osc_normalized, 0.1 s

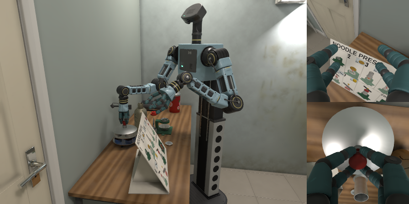R 526 -136 156, 0 0 -100, -49 -87 0, 5, tips 19 -10 130, 19 11 131, -19 10 131, -19 -10 131. L 501 282 379, 82 0 -57, 0 -100 0, 67, tips 19 42 131, 19 -42 131, -19 -42 131, -19 42 131. Base. Camera 901 1163 684, -40 -87 -28, -91 42 -1

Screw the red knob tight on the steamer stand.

[-0.001, -0.004, -0.001, 0.004, 0.011, -0.286, 1.00, 0.000, 0.000, 0.000, 0.000, 0.000, 0.000, 0.000, 0.000, 0.000, 0.000, 0.000, 0.000, 0.000, 0.000, 0.000, 0.000, 0.000, 0.000, -0.20, 0.000, 0.000, 0.000, 0.000, 0.000, 0.000, 0.000, 0.000, 0.000, 0.000, 0.000, 0.000, 0.000, 0.000, 0.000]
